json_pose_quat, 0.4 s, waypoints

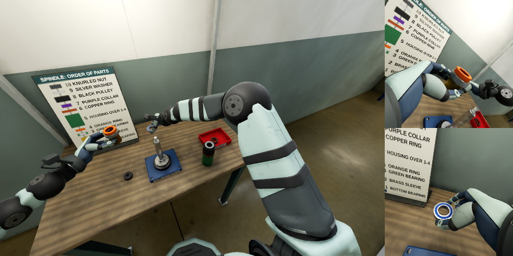R 639 54 161, 4 57 -82, 100 -8 -1, 27, tips 12 12 104, 13 66 105, 5 38 53, -8 35 47. L 518 181 255, 27 -96 -2, -96 -27 0, 31, tips 13 -15 105, 20 -59 105, 5 -59 105, -8 -36 47. Base. Camera 136 -19 603, 70 -19 -69, -26 -97 0
{"right": {"position": [0.639, 0.054, 0.161], "rotation": [0.204, -0.702, -0.646, -0.218], "gripper": 0.027, "thumb": [0.012, 0.012, 0.104], "index": [0.013, 0.066, 0.105], "middle": [0.005, 0.038, 0.053], "ring": [-0.008, 0.035, 0.047]}, "left": {"position": [0.518, 0.181, 0.255], "rotation": [0.423, 0.571, -0.432, 0.555], "gripper": 0.031, "thumb": [0.013, -0.015, 0.105], "index": [0.020, -0.059, 0.105], "middle": [0.005, -0.059, 0.105], "ring": [-0.008, -0.036, 0.047]}, "base": [0.000, 0.000, 0.000]}

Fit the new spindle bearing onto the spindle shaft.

{"right": {"position": [0.583, 0.038, 0.231], "rotation": [0.204, -0.703, -0.645, -0.217], "gripper": 0.012, "thumb": [0.014, 0.026, 0.102], "index": [0.014, 0.053, 0.103], "middle": [0.005, 0.037, 0.053]}, "left": {"position": [0.518, 0.181, 0.256], "rotation": [0.421, 0.575, -0.435, 0.551], "gripper": 0.016, "thumb": [0.015, -0.033, 0.101], "index": [0.019, -0.050, 0.103], "middle": [0.005, -0.050, 0.102], "ring": [-0.008, -0.035, 0.047]}}
